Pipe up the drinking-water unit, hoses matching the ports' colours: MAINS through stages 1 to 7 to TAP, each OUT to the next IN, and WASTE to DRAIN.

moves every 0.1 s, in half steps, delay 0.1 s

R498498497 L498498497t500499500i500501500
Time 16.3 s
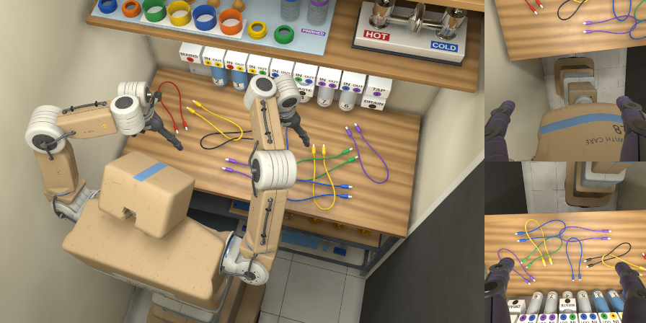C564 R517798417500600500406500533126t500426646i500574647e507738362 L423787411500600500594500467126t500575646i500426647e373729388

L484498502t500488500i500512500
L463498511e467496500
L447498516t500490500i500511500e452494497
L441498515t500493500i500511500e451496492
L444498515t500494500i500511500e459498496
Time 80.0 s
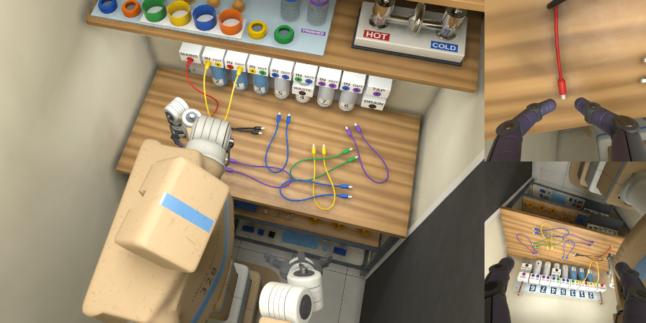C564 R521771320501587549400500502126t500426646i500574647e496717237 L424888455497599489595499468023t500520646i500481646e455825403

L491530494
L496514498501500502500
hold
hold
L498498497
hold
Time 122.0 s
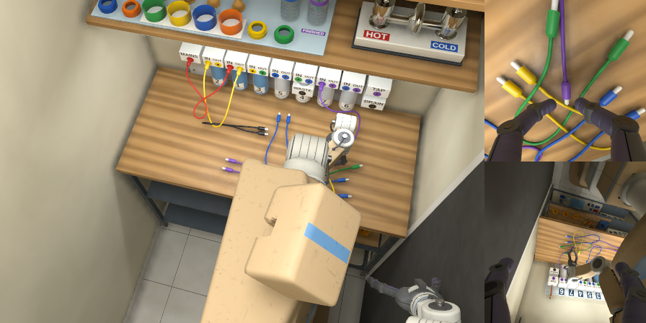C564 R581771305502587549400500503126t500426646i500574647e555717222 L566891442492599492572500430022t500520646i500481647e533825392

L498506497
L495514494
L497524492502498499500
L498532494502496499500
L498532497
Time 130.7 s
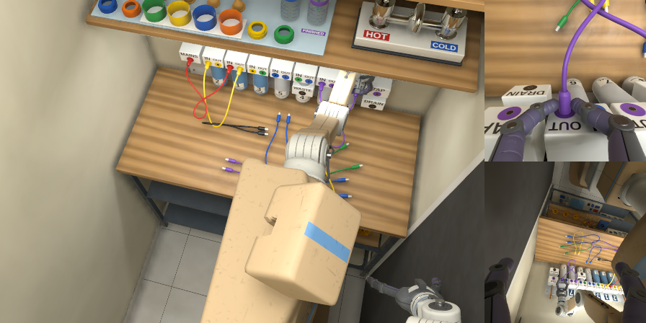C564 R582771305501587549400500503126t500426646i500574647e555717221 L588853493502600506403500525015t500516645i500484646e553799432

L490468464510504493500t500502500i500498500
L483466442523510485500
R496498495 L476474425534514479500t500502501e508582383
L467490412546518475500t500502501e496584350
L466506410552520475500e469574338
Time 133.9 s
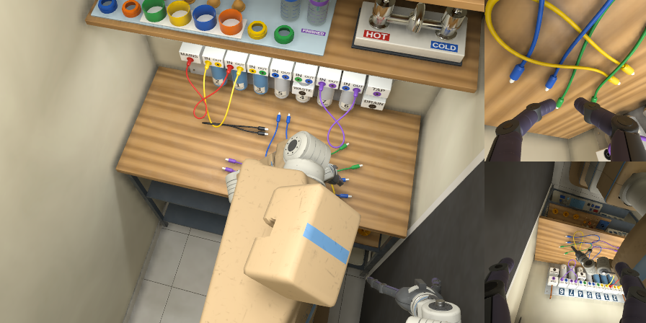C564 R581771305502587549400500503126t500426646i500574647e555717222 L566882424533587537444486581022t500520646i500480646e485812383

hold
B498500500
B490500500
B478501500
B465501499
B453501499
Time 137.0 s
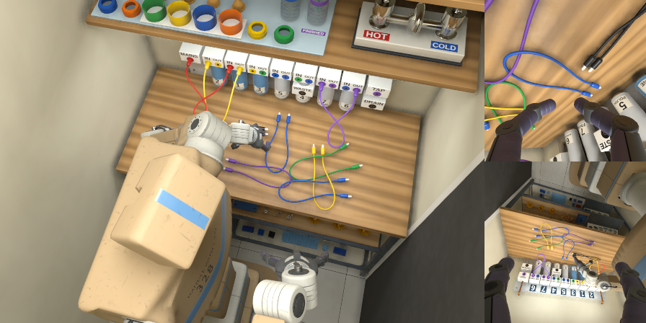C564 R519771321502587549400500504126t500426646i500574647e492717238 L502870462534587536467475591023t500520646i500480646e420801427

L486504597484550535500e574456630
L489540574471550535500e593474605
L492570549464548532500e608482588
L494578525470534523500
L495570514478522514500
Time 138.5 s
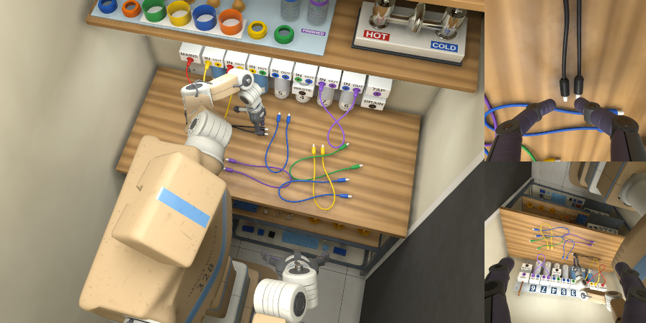C564 R519771321502587548400500504126t500426646i500574647e492717238 L500891479516599497517500598023t500520646i500480646e450801450

L496498498e522554453
Le529550452
Le535544453
Le538540454
Le542538453
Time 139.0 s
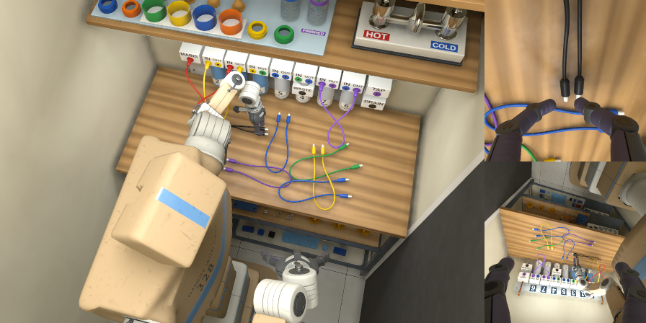C564 R519771321502587548400500504126t500426646i500574647e492717238 L500891479516599496518501598023t500520646i500480646e457813438

Le545534453
Le548528453
Le548526453
Le540520460
hold
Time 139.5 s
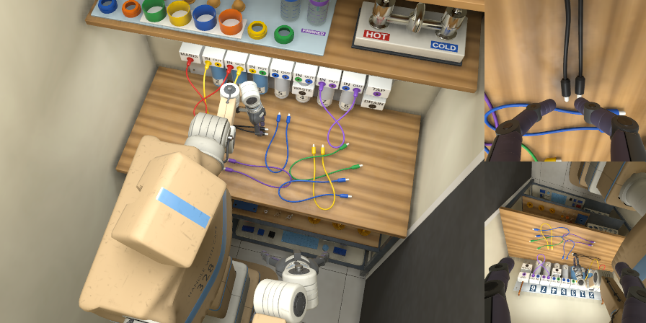C564 R519771321502587548400500504126t500426646i500574647e492717238 L500891478516599496518501598023t500520646i500480646e469820426

hold
hold
hold
L498504497
L496514495502498499500
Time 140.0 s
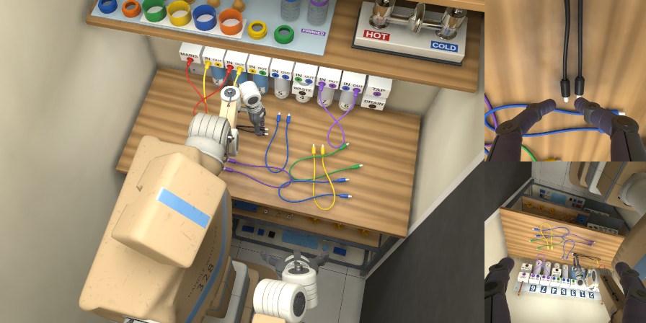C564 R519771321502587548400500504126t500426646i500574647e492717238 L500892479515599497517501598023t500520646i500480646e469821426

L495524494503496500500
L495530496503496500500
L495532496
L496526498502498499500
L496518498
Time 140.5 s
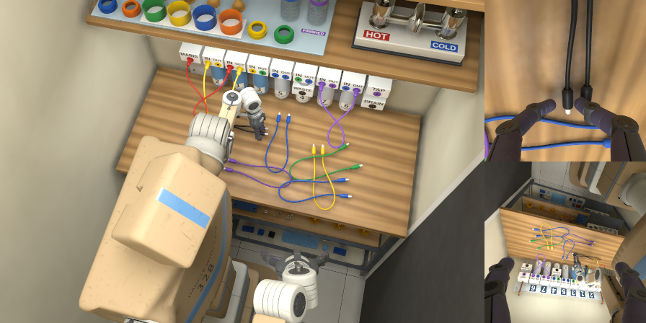C564 R519771321502587548400500504126t500426646i500574647e492717238 L499900478515599498515499599023t500520646i500480646e464821426

L499508498
L499502498500500500500
hold
Li500500501
Lt500501500
Lt500496500i500504500
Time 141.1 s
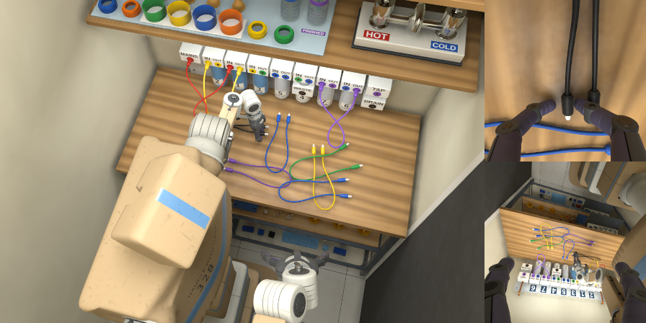C564 R519771321502587549400500504126t500426646i500574647e492717238 L499901478515599499515499599022t500520646i500481646e464820426

L498498501
L499498506t500495500i500504500
Lt500495500i500504500
Lt500496500i500504500
Lt500499500i500501500
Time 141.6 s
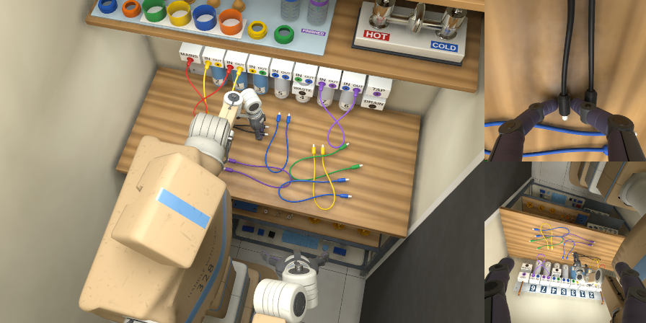C564 R519771321502587548400500504126t500426646i500574647e492717238 L499901479515599498515499599014t500514646i500484646e464820427

Lt500491496i500514494
Lt500482491i500527486
Lt500476487i500535480
Li500533481
L498494497i500533481
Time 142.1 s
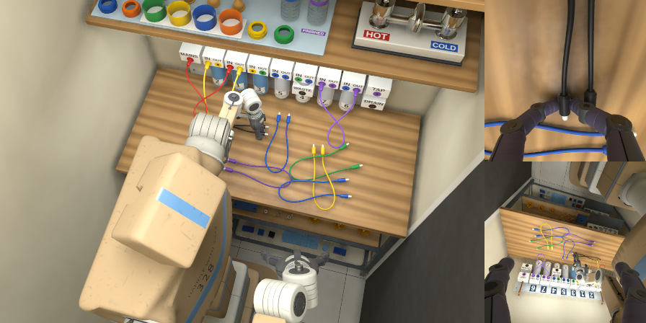C564 R519771321502587548400500504126t500426646i500574647e492717238 L499901479515599498515499599009t500512645i500486645e464820427

L498480494
L500460493502498499500e513510477
L506428491505494496500e534514462
L510398490510488493500e578514448
L511380489514482492500e633502433
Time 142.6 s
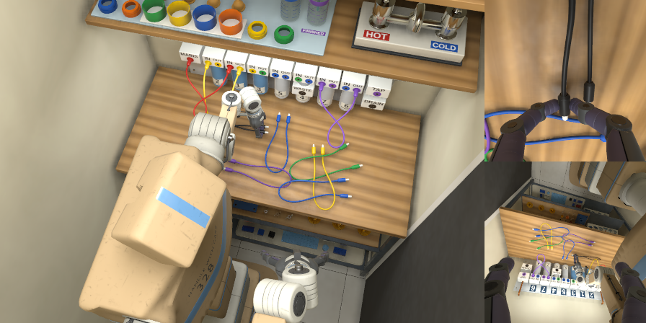C564 R519771321502587548400500504126t500426646i500574647e492717238 L500890478517599502512496599009t500512645i500486645e472823419

L513374480514476489500e665480429
L523374467510470487500e656460431
L536384458506470485500e623450441
L554404446502468483500
L574428433497468482500
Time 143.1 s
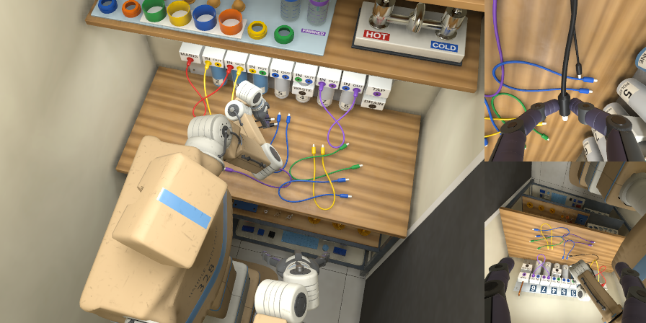C564 R519771321502587548400500504126t500426646i500574647e492717238 L510858469527594518484486598009t500512645i500486645e508813401

L588460425491470484500
L599486419486470488500
L598508420482472493500e456524446
L601520418482472496500
L599528422483476501500e428540505
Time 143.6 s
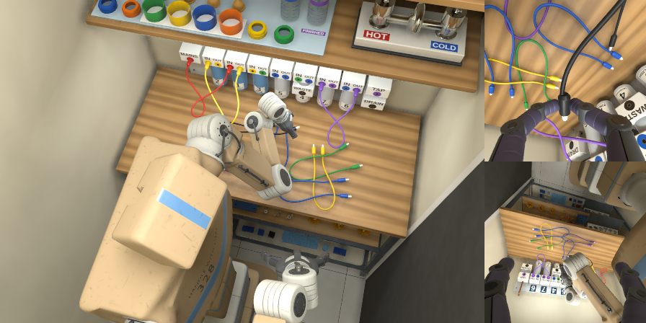C564 R519771321502587548400500504126t500426646i500574647e492717239 L535855449530594516457498590009t500512645i500486645e503816385

L594534423484480502500
L577534433488486504500
L563530444492492503500
L540518464
L523510477498498497500
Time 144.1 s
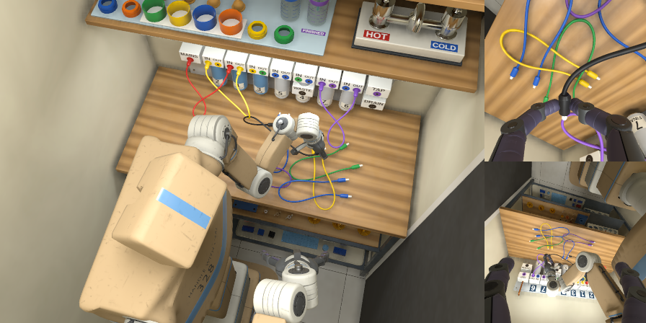C564 R519771321502587548400500504126t500426646i500574647e492717238 L553863435524596511447503585009t500512645i500487645e492822395

L510504487
hold
hold
hold
hold
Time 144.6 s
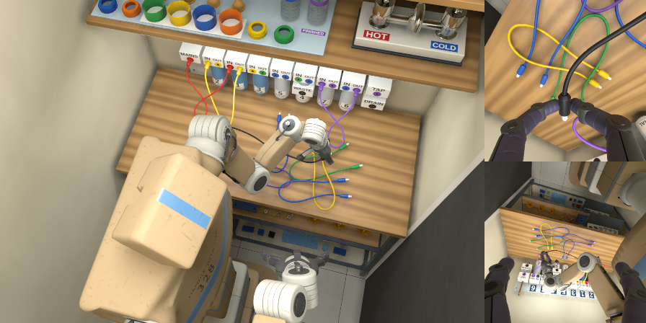C564 R519771321502587549400500504126t500426646i500574647e492717238 L556865433525596511447505585009t500512645i500487645e491823397

hold
L494494499
hold
hold
hold
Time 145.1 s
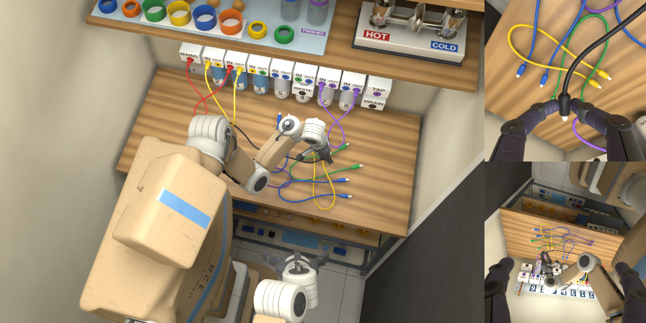C564 R519771321502587548400500504126t500426646i500574647e492717238 L556864433525596511447505585009t500512645i500487645e491822396

hold
L496496498
hold
hold
hold
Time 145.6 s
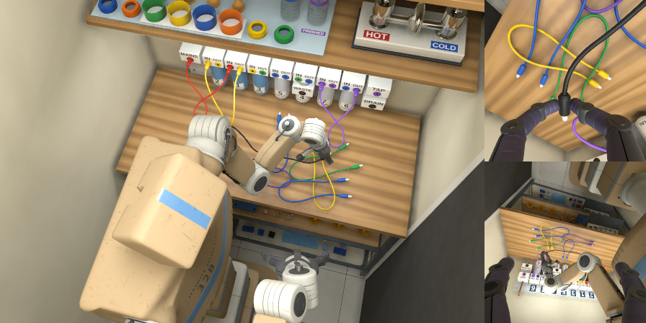C564 R519771321502587548400500504126t500426646i500574647e492717238 L555864433525596511447505585009t500512645i500487645e491823396

hold
hold
B501500500
B505501500
B512502500
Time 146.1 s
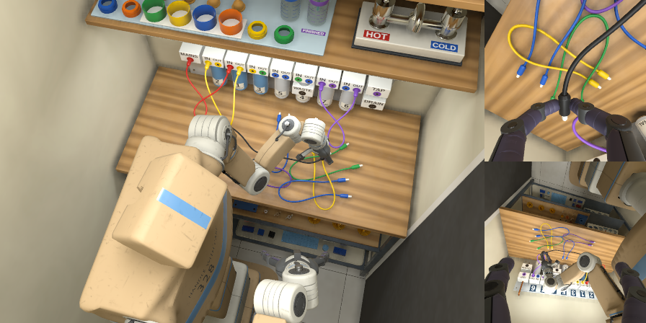C564 R519771321502587548400500504126t500426646i500574647e493717238 L556864433525596511447505585009t500512645i500487645e491823396

B519504500
B524505500
B529506500
B534507500
B539508500
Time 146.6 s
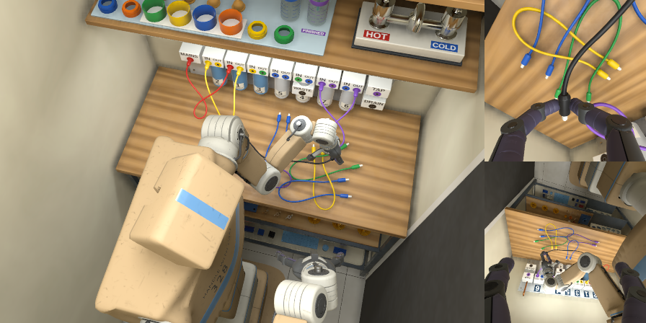C564 R534771321502587548400500504126t500426646i500574647e507717238 L570864432525596511447505585009t500512645i500487645e505823396

B541508500
B544509501
B544509501
B544509500
R492496499 L494496499500500500500t500476487i500532482 B544509500
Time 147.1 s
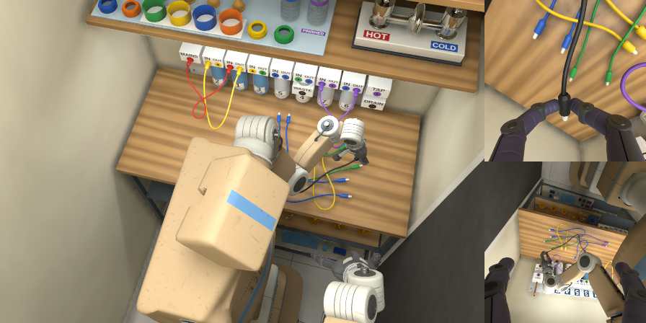C564 R554771320502587548400500503126t500426646i500574647e529717237 L590865431525596511447505584009t500512645i500487645e528823394

B543509500
B539508500
B536507500
B532506500
L496494498 B527505500
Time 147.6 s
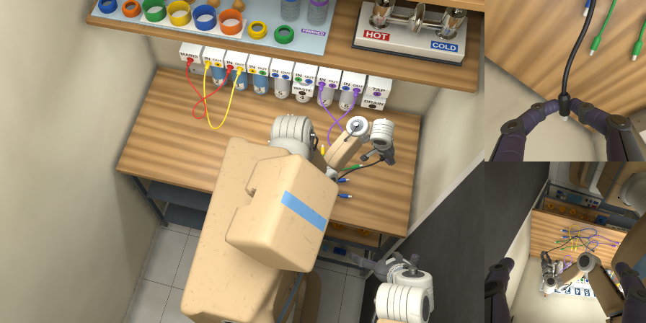C564 R577771319502587548400500503126t500426646i500574647e550717236 L613865430525596511447504585009t500512645i500486645e548823393

B520504500
B515503500
B508502500
hold
hold
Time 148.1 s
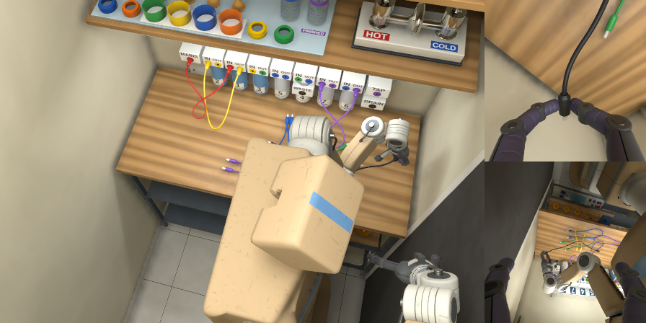C564 R584771319502587548400500503126t500426646i500574647e557717236 L620865430525596511447504585009t500512645i500486645e555823393

hold
hold
hold
hold
hold
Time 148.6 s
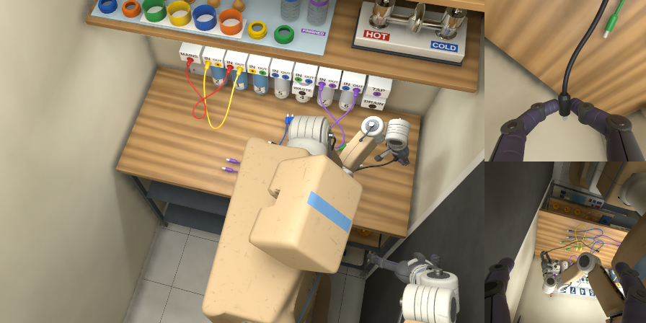C564 R584771319502587549400500503126t500426646i500574647e557717236 L620865430525596511447505584009t500512645i500486645e555822394

hold
hold
L485500507
L473506518500498500500
L458512540498488501500
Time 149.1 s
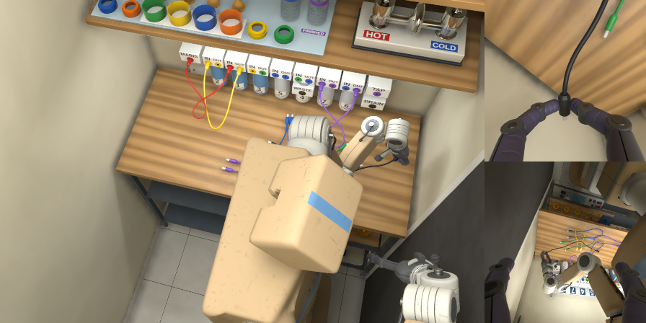C564 R584771318502587549400500503126t500426646i500574647e557717236 L617866432525596511446505584009t500512645i500486645e554823393

L446516561496474505500
L445518580495458506500
L454516591496448508500
L463514596496442508500
L470510599499442508500
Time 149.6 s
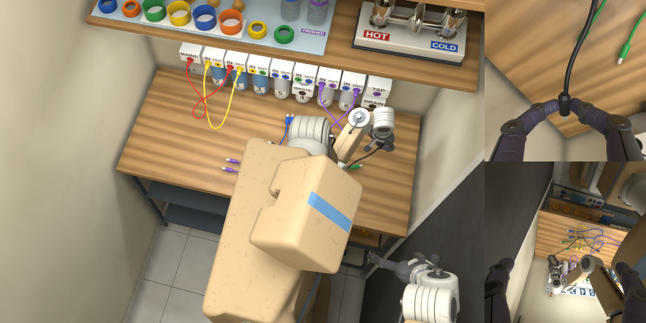C564 R583771319502587549400500503126t500426646i500574647e557717236 L606870450516598514422504563009t500512645i500486645e550823405

L480510599500446507500
L488510600502452506500
L499506587502468503500
L504502575503484500500
L508498550
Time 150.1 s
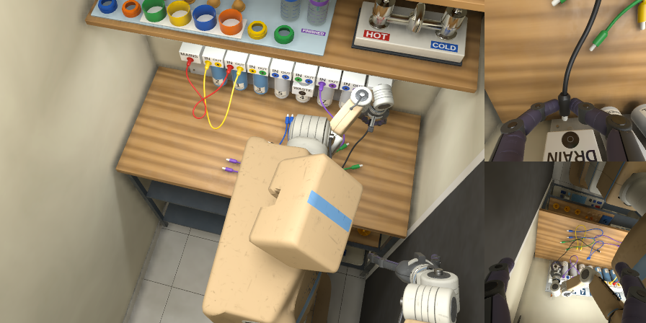C564 R584771319502587549400500503126t500426646i500574647e557717235 L603874476504598518404499527009t500512645i500486645e550816427

L505496529
L501494512
hold
hold
hold
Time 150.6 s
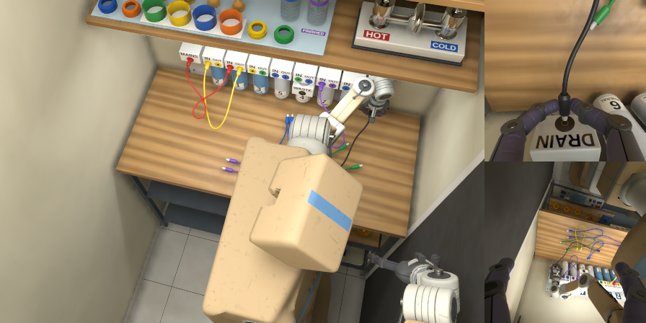C564 R584771319502587549400500503126t500426646i500574647e557717235 L604874482505598518404500527009t500512645i500486645e551814430

hold
hold
L498496497
L499496496
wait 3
L498496504497496500500t500467478i500544469
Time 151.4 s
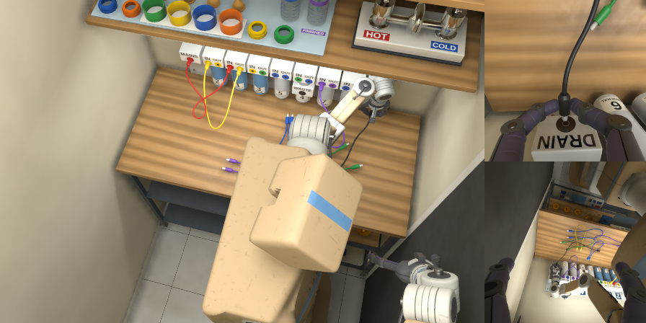C564 R584771319502587548400500503126t500426646i500574647e557717235 L605874481505598518404500527009t500512645i500486645e551814430

L500496510493494500500t500463473i500548462
L501496512i500549461
L500496510497498500500
L501494512
L500494513
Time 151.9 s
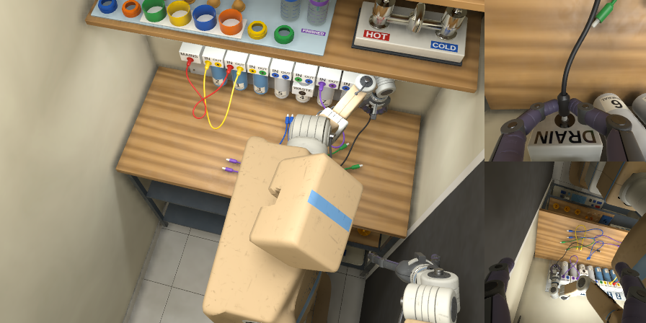C564 R584771319502587548400500503126t500426646i500574647e557717235 L606874485504599515403500524008t500511644i500486645e553811433

L499494508
hold
hold
hold
L502496509
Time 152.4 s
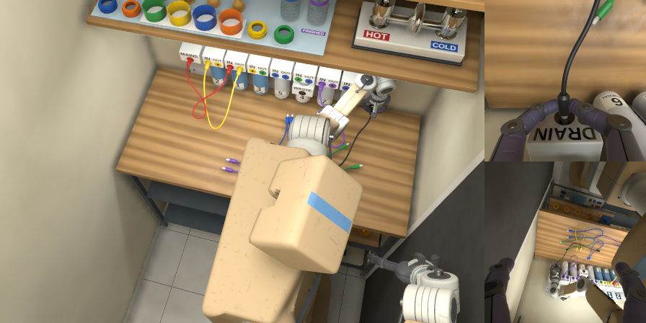C564 R584771318502587549400500503126t500426646i500574647e557717236 L606874485504599515403500524008t500511644i500486645e554810434

L502496516
L503494518
L503492520
L505494524
L505494526t500465475i500550459
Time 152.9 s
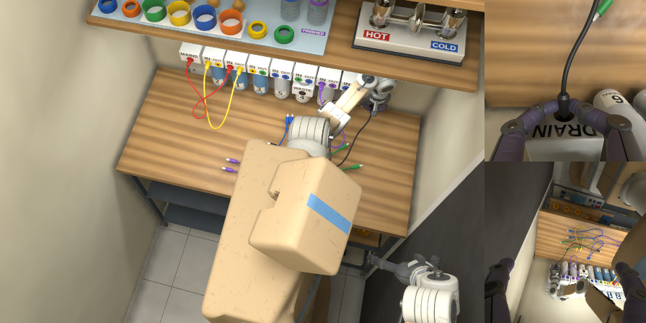C564 R583771318502587549400500503126t500426646i500574647e557717236 L606874487503599514403500524008t500511644i500486645e555807437

L505494524
L503492518
L502492509
L501492502
L498492497
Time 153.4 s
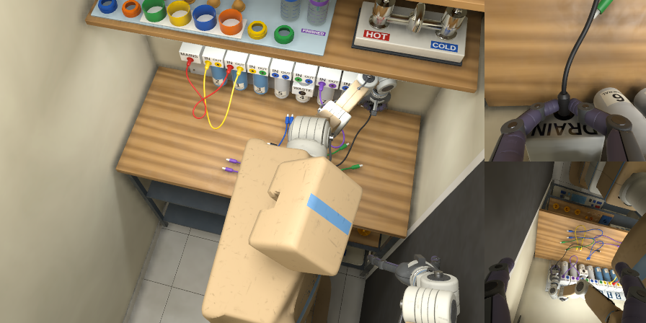C564 R583771318502587549400500503126t500426646i500574647e557717236 L606875487504599515403500524008t500511644i500486645e555808437

L497492492
hold
hold
hold
Lt500473484i500539475
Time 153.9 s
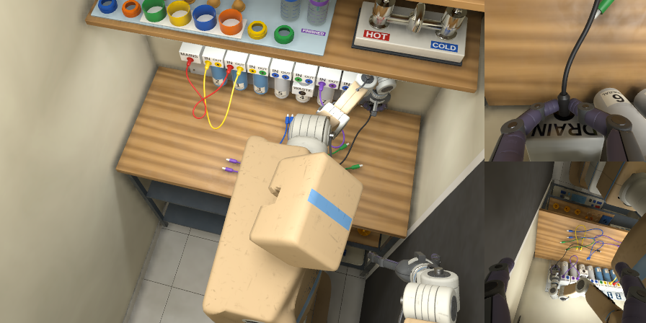C564 R584771319502587548400500503126t500426646i500574647e557717235 L606874487504599515403500524008t500511644i500486645e554809435

L498492497t500492496i500513495
Lt500501500i500499500
L498490497t500503500i500497500
L495482494i500497500
L493468485499498498500
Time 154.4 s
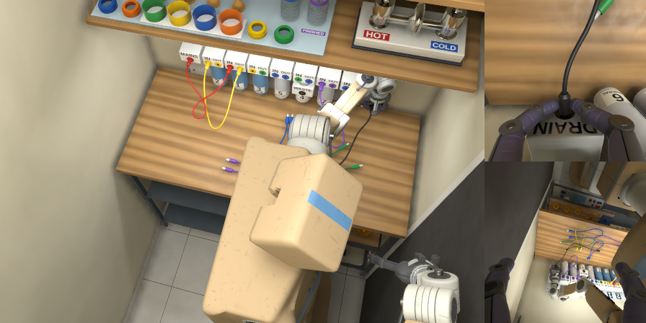C564 R584771318502587549400500503126t500426646i500574647e557717235 L606873487504599515403501524014t500514645i500484646e554809435

L490440470502494496500t500503500
L483412458507488492500t500504501i500499501
L470394448510480487500t500504501i500498500
L454392447512476483500t500503501i500498500
L424410457512472483500i500499500
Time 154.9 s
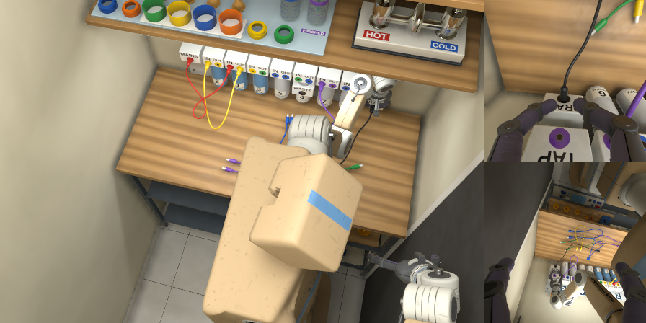C564 R584771318502587548400500503126t500426646i500574647e557717235 L601852477512597523401509512021t500519646i500481646e559817416

L395436475513468485500
L378468498513464487500
L371488516513462490500e471518462
L368498525512460493500e467516477
L369502530509460496500e464514490
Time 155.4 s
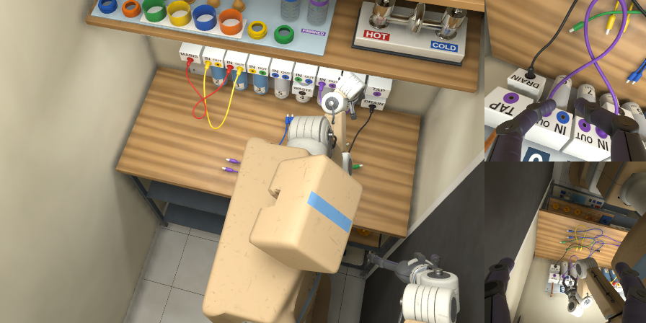C564 R583771319502587548400500503126t500426646i500574647e557717236 L567844478512591539405522479022t500520646i500481646e556822400

L373506532506458498500e459512506
L373510535503458500500e456510518
L373512535500458503500e452510529
L373518529494458502500
L373528515491456502500
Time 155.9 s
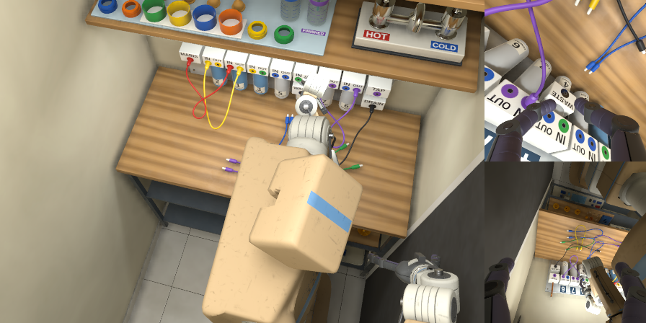C564 R583771319502587549400500503126t500426646i500574647e557717236 L535849486498592539419521445022t500520646i500481646e546824405

L381534493487458503500
L396534453483460501500
L419536424480462497500
L444556417479466496500
L461582426476468495500
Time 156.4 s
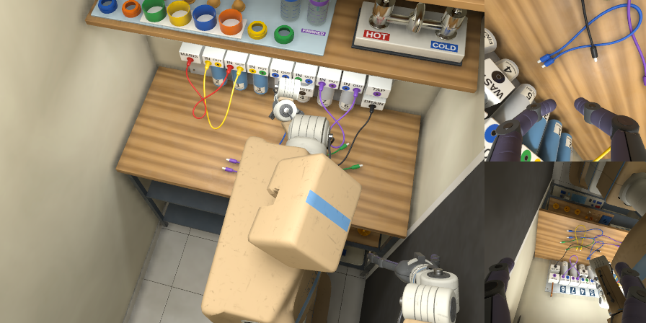C564 R584771318502587549400500503126t500426646i500574647e557717236 L513862471489597520443511419022t500520646i500481646e539826401

L477604450478472494500
L488610474481476495500
L492602486485482497500
L497582492492488499500
L499556496
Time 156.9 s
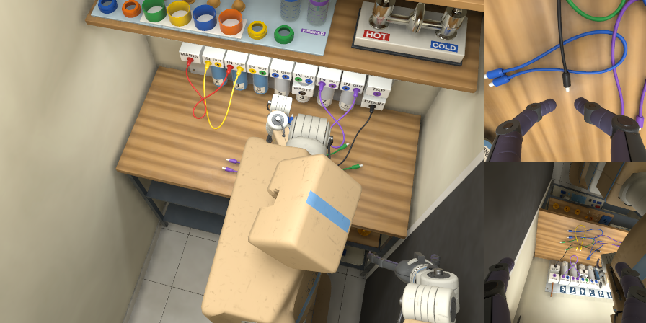C564 R583771319502587548400500503126t500426646i500574647e557717236 L511888465489599505458500409022t500520646i500481646e525826396

L499532496
L499514498502500499500
hold
hold
hold
hold
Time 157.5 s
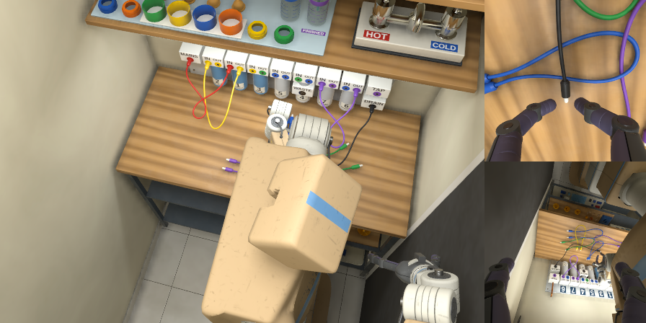C564 R584771319502587548400500503126t500426646i500574647e557717236 L511891465490599505458500409022t500520646i500481646e522826396

L498504497
L499514496500498500500
L499526496
L499534496499496498500
L499532498
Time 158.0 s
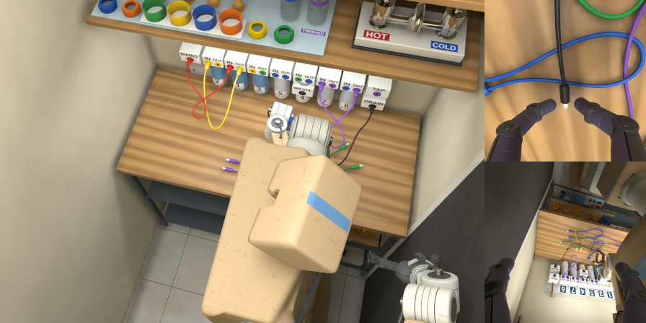C564 R583771319502587549400500503126t500426646i500574647e557717236 L511896464490599504460500409022t500520646i500481646e520826396

L497526500
L499518498
L498510497
hold
hold
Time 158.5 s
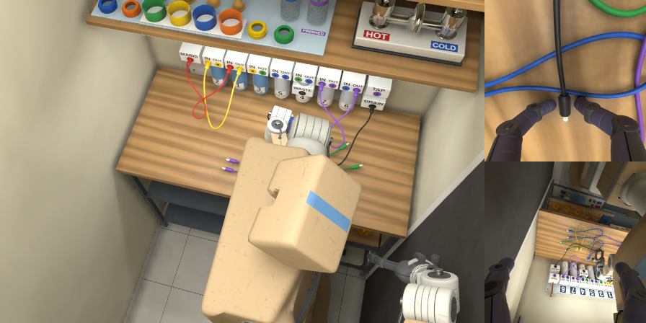C564 R584771318502587549400500503126t500426646i500574647e557717236 L511901464490599504460500408022t500520646i500481646e518825397

L499500498
hold
Lt500501501i500499501
Lt500496501i500504501
Lt500496500
Lt500494500i500505500
Lt500494500i500506500
Lt500495500i500506500
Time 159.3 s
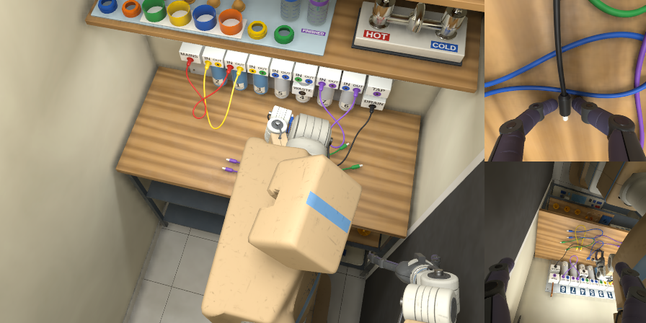C564 R584771318502587549400500503126t500426646i500574647e557717236 L512901464490599505460500408014t500515646i500484647e518825397

Lt500495498i500507497
Lt500486493i500521490
Lt500478488i500533481
L499498498t500476486i500536478
L500482500t500476487
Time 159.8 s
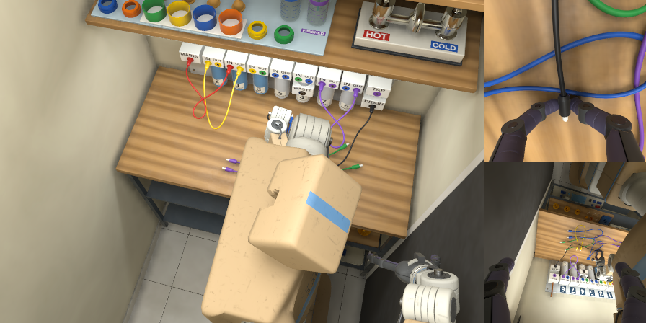C564 R583771319502587549400500503126t500426646i500574647e557717236 L511901464490599504460500408009t500512645i500486646e518825397

L502462503500504500500i500535479
L511438511500522497500
L521424521500544497500
L529424528500564497500
L535434536500576497500
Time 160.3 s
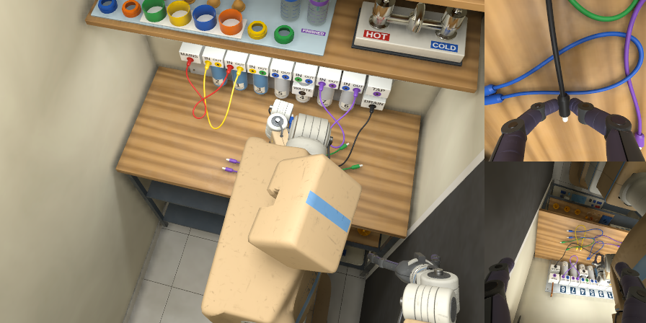C564 R584771318502587549400500503126t500426646i500574647e557717236 L516886468493600507436501423009t500512645i500486646e527826399

L540446540502582499500
L542456541503582500500
L545462546504582502500e534488554
L546468550506582501500e525484559
L548476559507578502500e507484558
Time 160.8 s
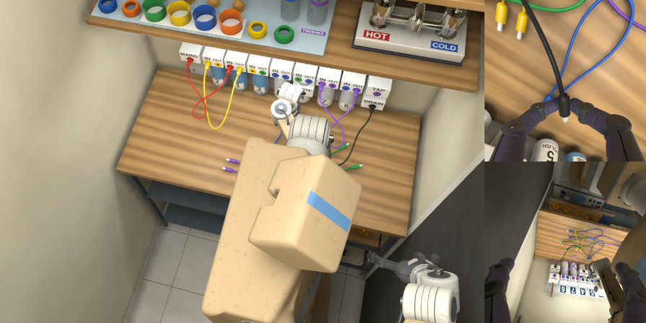C564 R584771319502587548400500503126t500426646i500574647e557717236 L527876479499599512402502479009t500512645i500486646e537824412

L547482568507572502500e489482561
L539490571507552502500e470480563
L530496568504530499500e461476560
L518500549502512499500
L508498534
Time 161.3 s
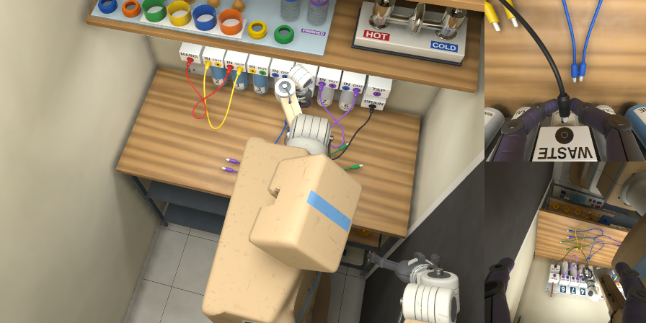C564 R583771319502587548400500503126t500426646i500574647e557717236 L537874497504599516404500526009t500512645i500486646e530819427

hold
L498496501
hold
hold
hold
